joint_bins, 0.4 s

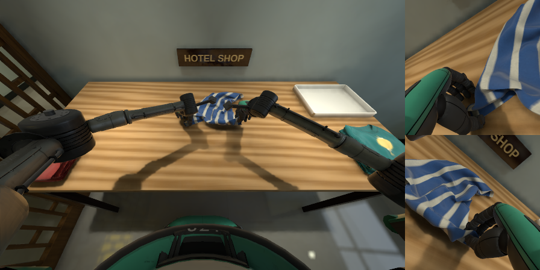R joints 50 47 -60 107 28 -69 58, 542 -170 870, 5 0 -100, 100 -3 5, 0, tips 18 47 122, 26 57 126, 5 54 126, -13 49 122, -27 50 110. L joints 72 23 -89 80 31 -75 91, 590 73 821, 3 0 -100, -93 -38 -3, 40, tips 15 -19 125, 21 -75 125, 4 -75 125, -12 -75 122, -28 -77 109. Torso joints 280. Base. Head 0 48. Camera 116 0 1326, 60 0 -80, 0 -100 0

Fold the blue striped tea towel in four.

128 128 128 128 128 128 128 0 128 128 128 128 128 128 128 128 128 128 128 128 128 128 128 126 127 128 125 127 130 128 108 128 128 128 128 128 128 128 128 128 128 128 128 128 128 128 128 128 128 128 128 128
